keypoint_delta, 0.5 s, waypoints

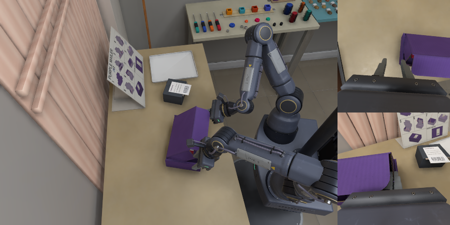R 97 999 676, -85 49 17, 21 3 98, 2. L 60 922 398, -37 93 6, 18 0 98, 40. Base. Camera 1928, -4 82 57, 100 5 0

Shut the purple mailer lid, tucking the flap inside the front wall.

R500500500501502505500502496 L486488513546509541490504475 B500500500
